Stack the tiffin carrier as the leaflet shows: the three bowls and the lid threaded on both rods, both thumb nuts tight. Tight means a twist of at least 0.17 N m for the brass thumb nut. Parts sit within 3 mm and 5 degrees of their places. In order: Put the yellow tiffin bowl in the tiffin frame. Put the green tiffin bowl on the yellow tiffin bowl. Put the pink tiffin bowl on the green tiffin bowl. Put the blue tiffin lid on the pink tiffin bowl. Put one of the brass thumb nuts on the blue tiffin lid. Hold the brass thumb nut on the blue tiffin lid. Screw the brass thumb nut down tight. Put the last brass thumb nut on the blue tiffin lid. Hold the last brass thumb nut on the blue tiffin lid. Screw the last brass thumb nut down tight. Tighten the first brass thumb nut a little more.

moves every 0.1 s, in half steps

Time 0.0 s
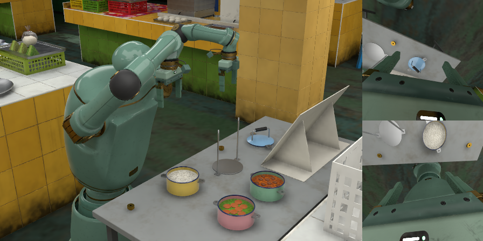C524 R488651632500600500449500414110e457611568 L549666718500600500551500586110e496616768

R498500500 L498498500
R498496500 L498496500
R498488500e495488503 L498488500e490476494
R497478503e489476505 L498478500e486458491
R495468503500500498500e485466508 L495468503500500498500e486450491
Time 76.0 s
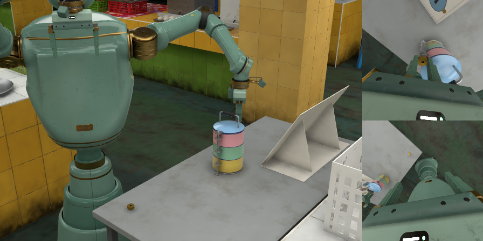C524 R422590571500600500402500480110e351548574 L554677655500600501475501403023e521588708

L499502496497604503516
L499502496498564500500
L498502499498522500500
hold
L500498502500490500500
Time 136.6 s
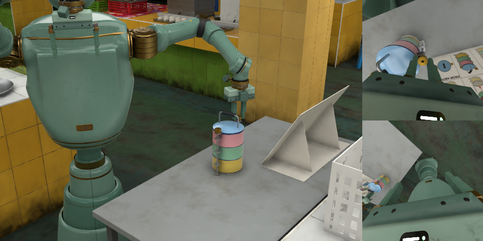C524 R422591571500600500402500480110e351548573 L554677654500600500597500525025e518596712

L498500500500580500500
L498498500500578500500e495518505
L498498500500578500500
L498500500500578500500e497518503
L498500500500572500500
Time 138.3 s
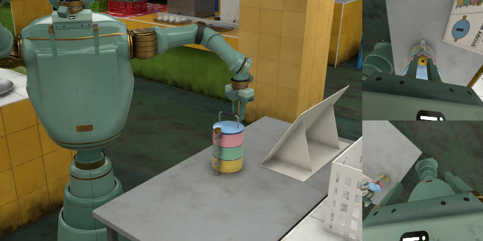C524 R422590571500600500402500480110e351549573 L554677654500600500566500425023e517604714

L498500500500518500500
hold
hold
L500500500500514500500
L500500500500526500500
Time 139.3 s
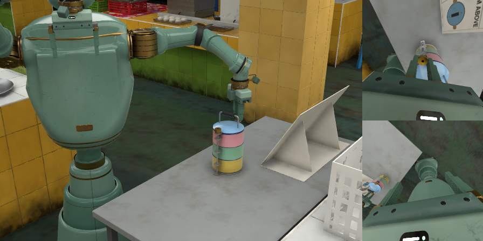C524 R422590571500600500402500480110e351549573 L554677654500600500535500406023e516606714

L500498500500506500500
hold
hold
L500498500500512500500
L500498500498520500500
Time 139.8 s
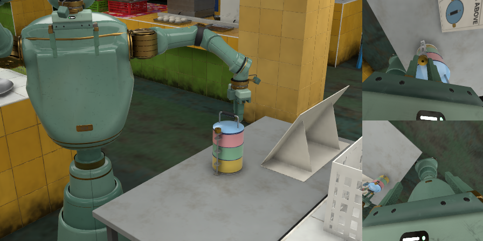C524 R422590571500600500402500480110e351549573 L554677654500600500530500405024e516606714

L500498500498522500500e497510503
L498500500500520500500
L498500500500514500500
hold
hold
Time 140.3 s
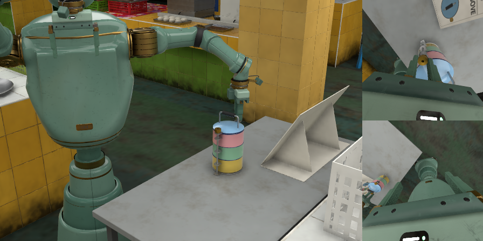C524 R422591570500600500402500480110e351548573 L554677654500600500517500402024e516607714

hold
L500500500500502500520
hold
hold
hold
L498486500
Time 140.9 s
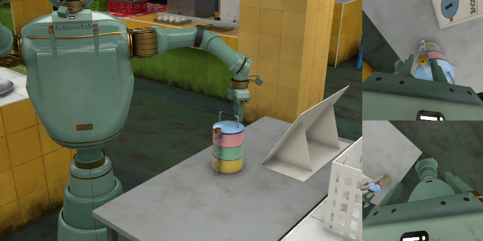C524 R422590571500600500402500480110e351548573 L554677654500600500517500401044e516607714

L498464500e495490505
L500438500e497476505
L500414500e497462505
L504404509500498500516e495458505
L515410527e488462509
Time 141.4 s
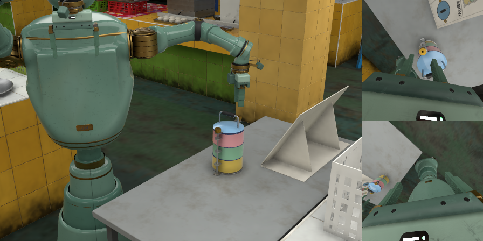C524 R422591571500600500402500480110e351548573 L554661655500600500517500401044e514600716

L528430549500500500540e482472512
L542458572500500500540e479490515
L545478576500500502540e483502514
L536488563500500502540
L522494538500500500530
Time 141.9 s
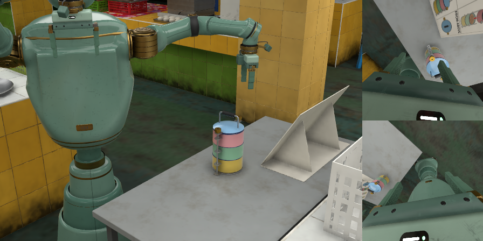C524 R422590571500600500402500480110e351548573 L564647672499600499517499401086e510597719

L510496516
hold
hold
hold
hold
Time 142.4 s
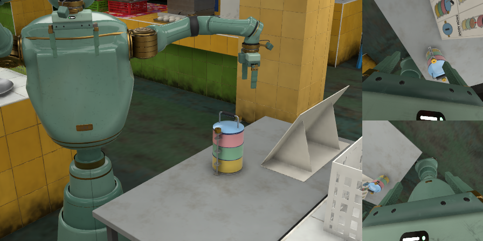C524 R422590571500600500402500480110e351548573 L565646674500600499517499401110e509597720

hold
hold
hold
hold
hold
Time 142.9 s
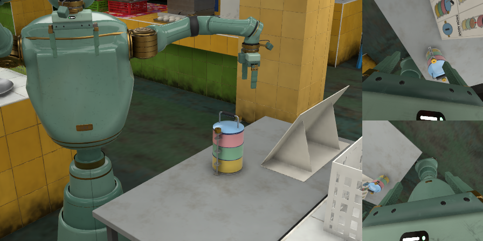C524 R422590571500600500402500480110e351548573 L565646674500600499517499401110e509597720

done
